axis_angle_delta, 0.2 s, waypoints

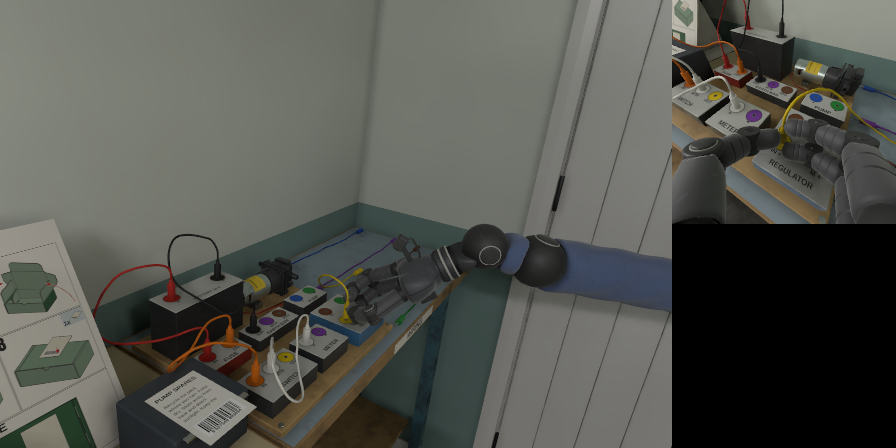R 802 -182 888, 82 6 -56, 7 -100 0, 2, tips 0 -15 159, 15 9 160, -15 9 159. Base. Camera 742 553 1304, 12 -94 -33, -98 -16 8

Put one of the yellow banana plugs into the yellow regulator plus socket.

position: -0.1 0.1 0.0; rotation: -0.08 1.00 0.00 23.4; gripper: 0.0; thumb: 0.0 0.6 -0.3; index: 0.0 -0.5 -0.2; middle: 0.0 0.0 0.0
base: 0.0 0.0 0.0
